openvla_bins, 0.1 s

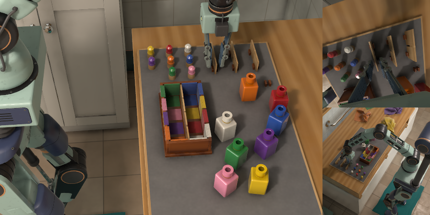R 154 -137 1428, 1 65 76, 100 -6 4, 24. Base. Camera 1037, 0 -65 -76

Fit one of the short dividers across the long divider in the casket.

128 128 128 128 128 128 0 128 128 128
